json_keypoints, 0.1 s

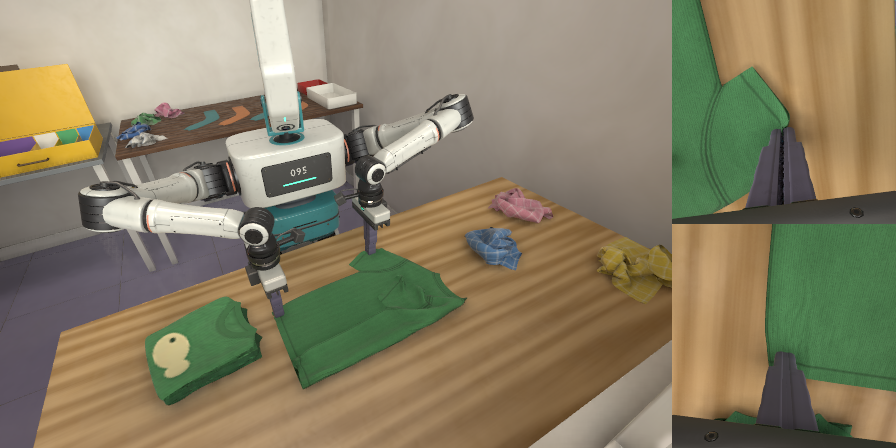R 410 -169 815, 0 0 -100, 100 4 0, 0. L 309 142 814, 0 0 -100, -100 -2 0, 2. Base. Camera 964 -215 1450, -76 29 -59, 40 91 -6
{"right": {"points": [410.3, -169.2, 934.6, 400.2, -169.4, 814.6, 420.2, -168.6, 814.6]}, "left": {"points": [308.9, 141.5, 934.4, 298.2, 141.7, 814.4, 320.1, 142.2, 814.4]}, "base": [0.0, 0.0, 0.000]}

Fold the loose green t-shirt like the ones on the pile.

{"right": {"points": [411.0, -169.1, 931.7, 400.6, -169.4, 811.7, 420.6, -168.5, 811.6]}, "left": {"points": [309.8, 141.7, 932.4, 300.1, 142.1, 812.4, 320.1, 142.5, 812.4]}, "base": [0.0, 0.1, 0.000]}
